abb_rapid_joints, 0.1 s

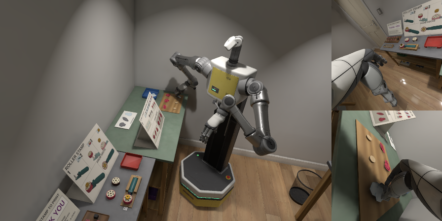R joints -23 78 -105 100 109 93 -36, -117 -619 36, 11 -39 -91, 98 -8 16, 0, tips 18 42 122, 19 59 123, 7 47 78, -11 43 69. L joints 40 46 -28 144 43 -115 67, 524 204 395, 0 0 -100, -100 0 0, 104, tips 9 10 133, 25 -112 135, 6 -113 135, -11 -113 131. Torso joints 833. Base. Camera 1472 722 1273, -60 -56 -57, -72 69 8
T_ROB_R: MoveAbsJ [-23.0,77.6,-105.5,100.0,109.0,92.8,-36.1], vmax, fine, tool0;
T_ROB_R: g_MoveTo 0.0;
T_ROB_R: Set_thumb [18.3,41.9,122.0];
T_ROB_R: Set_index [19.4,58.9,123.3];
T_ROB_R: Set_middle [7.1,46.7,77.6];
T_ROB_R: Set_ring [-10.8,43.3,69.2];
T_ROB_L: MoveAbsJ [40.5,45.9,-28.3,143.7,42.6,-115.3,67.2], vmax, fine, tool0;
T_ROB_L: g_MoveTo 103.7;
T_ROB_L: Set_thumb [8.8,10.0,133.1];
T_ROB_L: Set_index [24.9,-112.4,134.9];
T_ROB_L: Set_middle [6.5,-112.6,135.3];
T_ROB_L: Set_ring [-11.3,-113.3,131.3];
Set_torso [833.0];
Set_base [0.0,0.0,0.0];

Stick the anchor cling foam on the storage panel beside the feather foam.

T_ROB_R: MoveAbsJ [-23.9,79.3,-105.8,102.1,107.9,93.8,-36.2], vmax, fine, tool0;
T_ROB_R: g_MoveTo 0.5;
T_ROB_R: Set_thumb [18.0,42.2,122.3];
T_ROB_R: Set_index [19.3,57.9,123.3];
T_ROB_R: Set_middle [7.0,46.8,77.5];
T_ROB_R: Set_ring [-10.8,43.3,69.7];
